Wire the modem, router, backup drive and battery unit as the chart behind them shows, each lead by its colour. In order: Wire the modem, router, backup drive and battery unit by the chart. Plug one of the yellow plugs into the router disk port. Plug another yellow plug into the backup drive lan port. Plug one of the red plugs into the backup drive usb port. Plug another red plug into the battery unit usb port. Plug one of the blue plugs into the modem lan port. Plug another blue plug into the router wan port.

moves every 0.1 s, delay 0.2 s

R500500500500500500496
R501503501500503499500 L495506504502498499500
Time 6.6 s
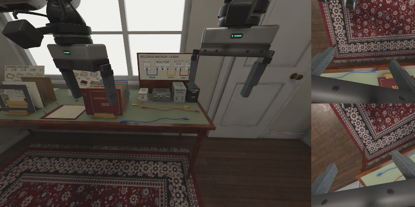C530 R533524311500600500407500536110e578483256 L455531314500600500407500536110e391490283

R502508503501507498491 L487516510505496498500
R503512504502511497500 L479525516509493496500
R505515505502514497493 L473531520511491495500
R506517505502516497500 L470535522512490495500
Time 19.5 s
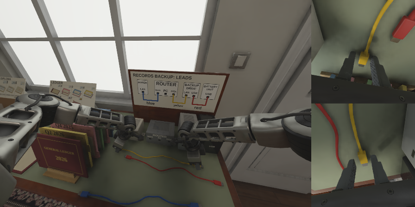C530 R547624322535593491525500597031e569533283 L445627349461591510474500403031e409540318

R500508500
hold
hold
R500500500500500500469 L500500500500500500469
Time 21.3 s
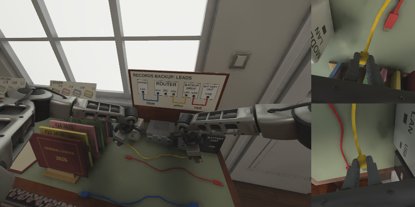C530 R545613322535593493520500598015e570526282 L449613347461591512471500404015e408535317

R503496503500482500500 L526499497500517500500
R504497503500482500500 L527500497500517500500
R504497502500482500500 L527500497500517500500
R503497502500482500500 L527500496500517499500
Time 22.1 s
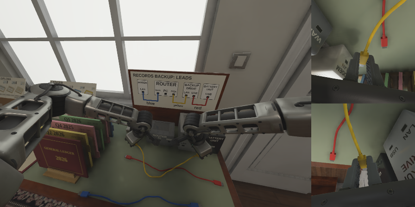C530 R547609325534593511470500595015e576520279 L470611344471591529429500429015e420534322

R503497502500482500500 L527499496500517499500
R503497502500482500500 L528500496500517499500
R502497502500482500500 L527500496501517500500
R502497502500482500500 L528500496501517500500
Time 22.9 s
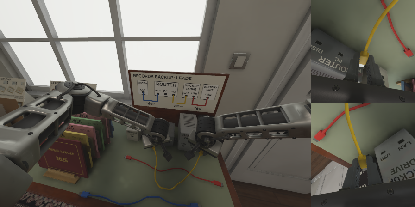C530 R550607326524593528424500565015e584516274 L494612340490591540403500475015e434534325

R502496502500482500500 L527499495500517500500e516496501
R502496502500483500500 L526500496500516499500
R502498501500484500500 L524503496500515499500
R501499500500487500500 L520509496500513500500
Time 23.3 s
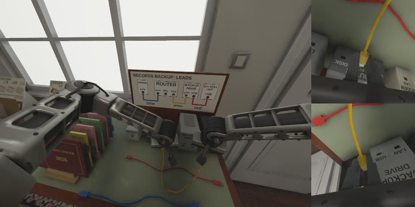C530 R551605327515593533409500541015e589514270 L506611338500591542400500501015e441533326

R501498500500491500500e509506494 L514513497500509500500
R501499501500495500500 L507515499500505500500
R500500500500498500500e506508497 L503515499
L501509500
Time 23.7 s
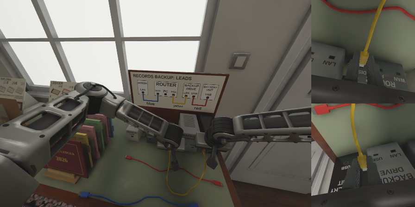C530 R551604327508593536402500522015e592514267 L515615336508591541402500520015e446535326

L500503500
hold
hold
hold
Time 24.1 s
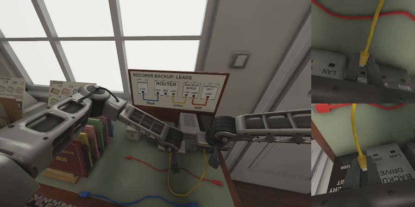C530 R551603327507593536402500520015e594516266 L516618336509591541402500521015e447537326

L498500506
L496500513
L496499516
L497499516
L498499512
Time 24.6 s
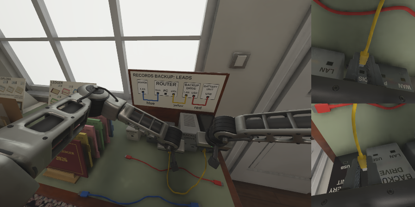C530 R551603327508593536402500520015e594516266 L515618338509591540402500521015e446537326

L499500509
hold
hold
hold
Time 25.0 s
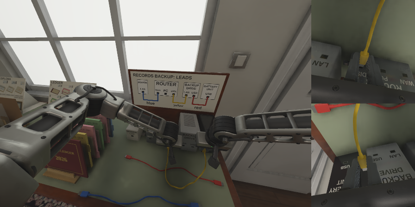C530 R551603327508593536402500520015e594516266 L514618344509591540402500521015e444536326

L501500502500500501500
L502500507499500501500
L503499510
L503499511
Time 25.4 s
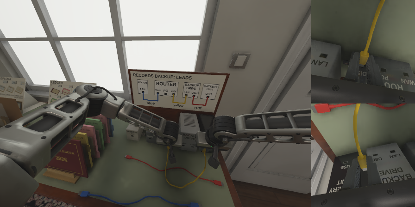C530 R551603327508593536402500520015e594516266 L514618345508591540402499521015e445536326

L503499513
L503499513
L502499512
L502499509
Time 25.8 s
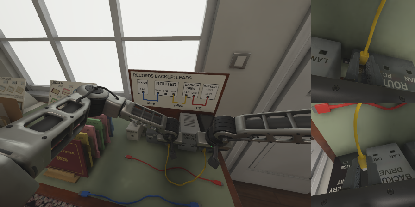C530 R551603328508593536402500520015e594516267 L515618348508592538402499521015e446537326

L502498510
L502498511
L503498512
L503498513
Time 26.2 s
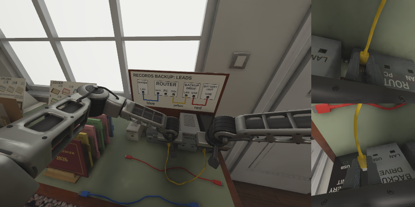C530 R551603328508593536402500520015e594516267 L515618349507592538402499521015e446537326

hold
hold
L502499508
L501500503
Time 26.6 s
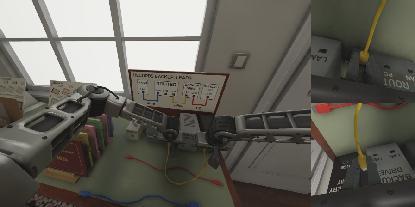C530 R551603328508593536402500520015e594516267 L515618349507593537402499521015e446537326

L500500502
hold
L501499502
hold
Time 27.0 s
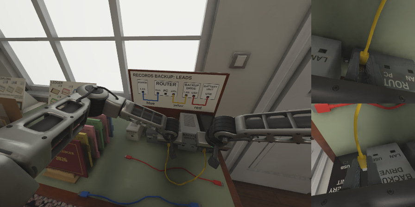C530 R551603327508593536402500520015e594516266 L515618348508592539402500521015e446537326

hold
L500499500
L500499498
L500499497
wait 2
L500499500
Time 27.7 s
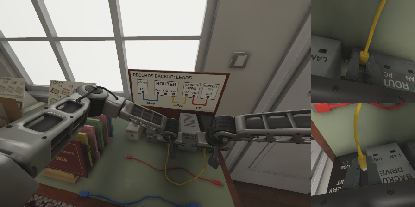C530 R551603327507593536402500520015e594516266 L515618348508591540402500521015e445537325

hold
R500500500
hold
L500500499500500500513
hold
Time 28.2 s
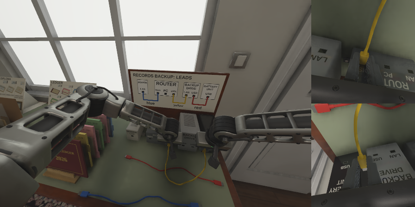C530 R551603327508593536402500520015e594516266 L515618348508591540402500521015e445537326

hold
L500500500
L500497499
L499491497
L498485494
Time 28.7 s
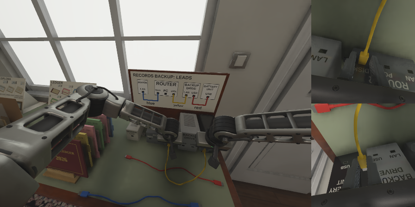C530 R551603327508593536402500520015e594516266 L515618348508591540402500521028e446537326

L496482493500498500500
L492481493500496500500
L487482492500493500500
R498502501 L481485491500490500503
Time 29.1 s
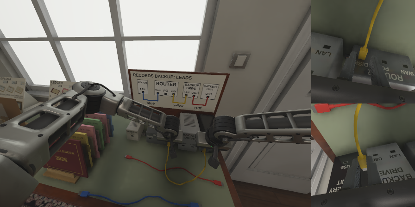C530 R551603327507593536402500520015e594516266 L514612346508591540402500520028e444533326

R491506502 L476489491500487500500
R482511503 L473491492500484500500
R474517504 L471492492500483500500
R470520505 L472493491500484500500
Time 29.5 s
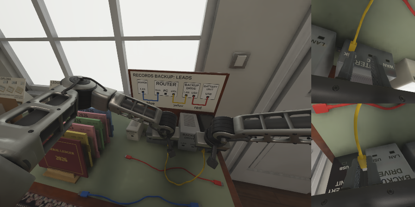C530 R550604328507593536402500520015e593517268 L506606342503591541400500506031e438529326

R467522506 L473493492500485500500
R468521506 L476493493500486501503
R474517505 L481495494499489501500
R482511503 L487496495499492500500
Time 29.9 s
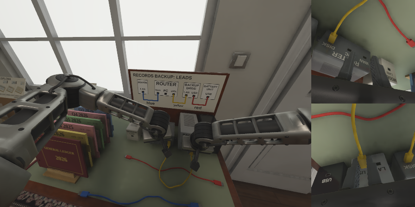C530 R537613330508593536402500520015e583523276 L494602339493591540402500482031e430528325

R492505501 L493498498500496500500
R498501500
hold
hold
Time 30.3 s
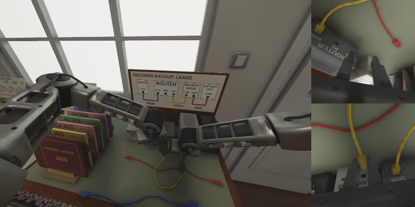C530 R529618332508593536402500520015e576528280 L488600337488591539405500470034e427527324

R500500500
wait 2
R503500504
R507500507
R508501509500499501500
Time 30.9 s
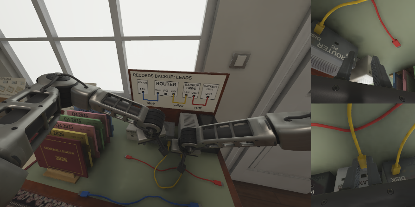C530 R529618332508593536402500520015e576528280 L488601337488591539405500470034e427527324

R507501509
R504500508500500500500
R502500505
R500500503
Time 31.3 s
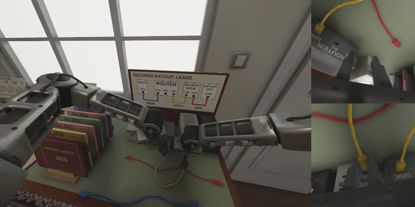C530 R532618336506593536402499519015e578529279 L488601337488591539405500470034e427527324

R500500501
hold
hold
R501499502
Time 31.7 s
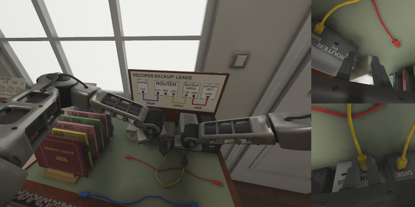C530 R533618337507593536402500520015e577529280 L488601337488591539405500470034e427527324

R501499507
R502499511
R502499512
R503499512
R503499512
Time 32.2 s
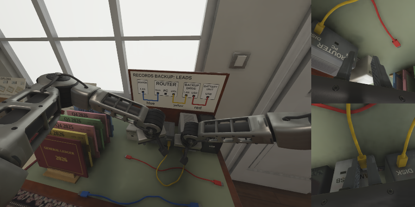C530 R533618339507593535402500520015e576530280 L488600337488591539405500470034e427527324

R503499512
hold
R502499509
R503498511
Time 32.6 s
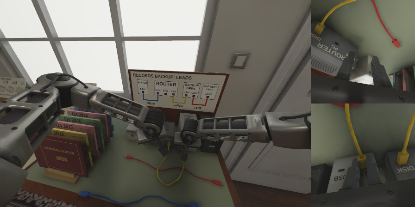C530 R533618341507594534402500520015e576531281 L488600337488591539405500470034e427527324

hold
hold
R503499512
hold
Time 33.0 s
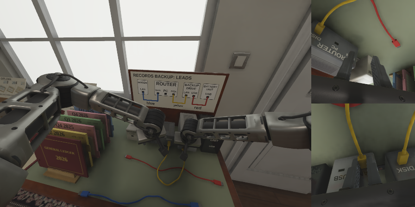C530 R534618342507594533402500520015e576531281 L488600337488591539405500470034e427527324

hold
R502499506
R501500501
hold
R501499501
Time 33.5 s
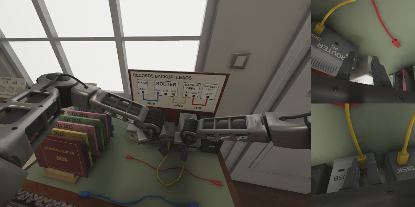C530 R533618341507594534402500520015e576531280 L488600337488591539405500470034e427527324

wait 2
R500499499
hold
R500499498
hold
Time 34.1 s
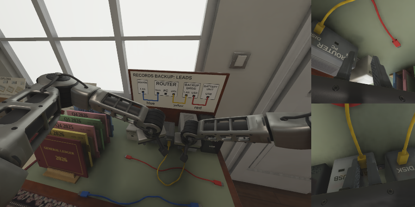C530 R533618341507593536402500520015e576530280 L488601337488591539405500470034e427527324

hold
R500500500
hold
hold
hold
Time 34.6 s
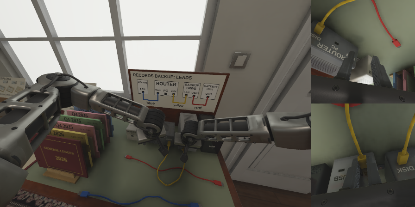C530 R533618341507593536402500520015e576530280 L488600337488591539405500470034e427527324

R500500499500500500513
hold
hold
hold
R500497499 L499501500500499500500
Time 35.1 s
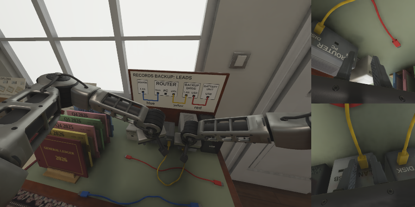C530 R533618341507593536402500520028e576530280 L488601337488591539405500470034e427527324

R500489497 L496502499500496500500
R500483494500501500500 L491504499500492500500
R501481492500503500500 L487507499500488500500
R503483490500506500500 L484509499500485500500
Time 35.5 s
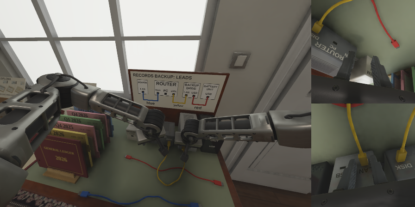C530 R534615340507593536402500520028e577529280 L487601337486591538406500466034e427527324

R506489489500511500500 L483509499500483500500
R509495488500515500500 L482509498500483500500
R511500488499517500500 L482510498500483500500
R513502487499518500500 L481510498500482500500
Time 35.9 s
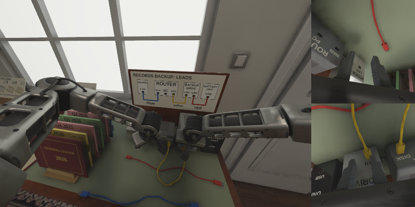C530 R535609335511593535405499532028e579523278 L480605337478591534416500445034e425530324

R514503487500519500500 L481510498500482500500
R514503487500519500503 L482510498500483500500
R513503487500519500500 L482510498500483500500
R512503486500519500500 L483510497500483501500
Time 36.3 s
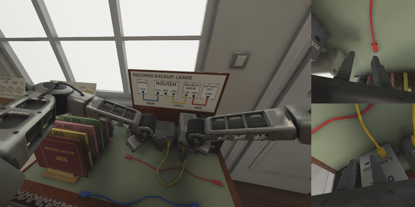C530 R541610330520593530418499557028e581523277 L472609336470591527434500425034e421533323

R512503487499519500500 L483509497500484501500
R513503487499519500500 L485508498500485500500
R513503486500520500500 L488507499500488500500
R513503486500519500500 L492505499500492500500
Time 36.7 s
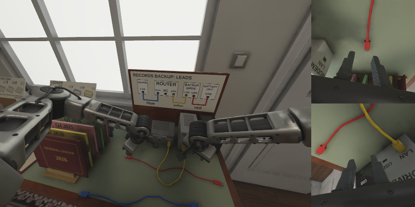C530 R546611324528593523437500578031e582523276 L464613335463591518454500411034e418536322

R512503486500519499500e502500499 L496502499500496500500
R512503486499519499500e502500499
R512503487499519500500e505499497
R513503486500519500500e507501496
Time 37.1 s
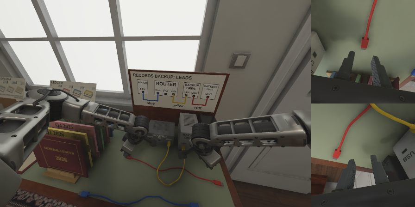C530 R551612317534593514463500593031e584524275 L461615335462591515464500407034e416537321

R512503486500519500500
R511503486500519500503
R511503486500519500500
R511503486500519500500
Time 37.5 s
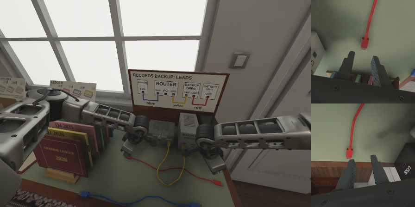C530 R557614311536593503491500600031e587524274 L461615335462591515464500407034e416537321

R511503487499518500500
R510502488499516500500
R508502490500513500500
R505501493500510500500
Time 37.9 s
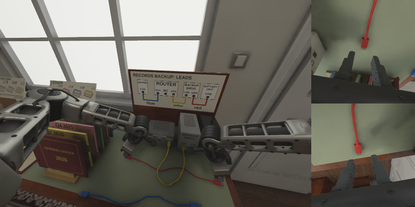C530 R561615305535593493519501598034e590526272 L461615335462591515464500407034e416537321

R502501497
R501500500
hold
hold
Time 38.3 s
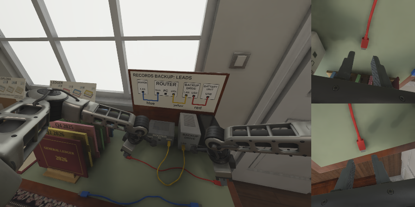C530 R563615303534593488530501595034e592527270 L461615335462591515464500407034e416537321

R499506501 L500507500500499500500
R498513501501500500496 L499514500500497500496
R497518501 L498518501500497500500
R497519501 L498518501500497500500
R498516500 L499516500
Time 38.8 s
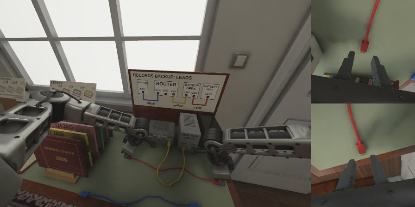C530 R563619303534593489530500595030e592528271 L461619335461591514466500406030e416539321

R499512500 L500512500501499500500
R499509500 L500509500
R500507500 L500506500500500499500
L500503500
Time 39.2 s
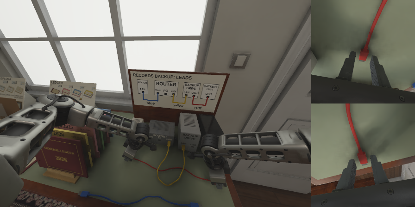C530 R562625303534593489530500595030e590533272 L461625335461591513469500405030e418542321

hold
hold
R500500500500499500470 L500500500500500500470
hold
R500500500500500500500
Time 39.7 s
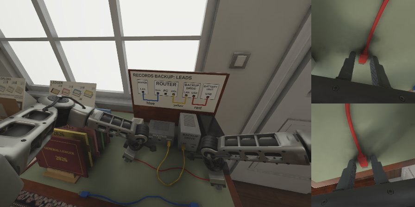C530 R562627303534593489530500595030e590534273 L461627335462591513469500405030e418543321

hold
hold
hold
R497494501 L503494499e503493502
R495488501500499500500 L506489498e505491503
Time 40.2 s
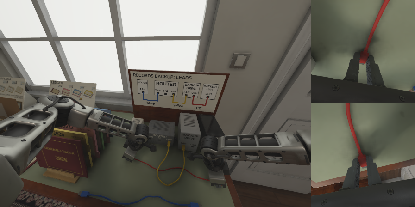C530 R562627303534593490530500595015e590534272 L461627335462591513469500405015e418543321

R494485500500496500500 L509486496500503500500e503493502
R495485499500494500500 L511485493500505500500
R496487496500490500500 L513486491500508500500
R498490494500485500500e503487497 L514489488500511501500
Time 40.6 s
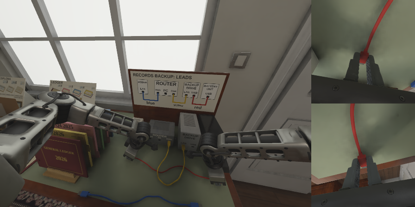C530 R560622303534593490527500596015e589531273 L463622334462592514467500406015e419540322

R500491493500483500500e504488496 L516491487500513501500
R501491493500482500500e506488494 L516492487500514500500
R501491493499482500500 L515491488499514500500
R501490495499482500500 L515489489499514500500
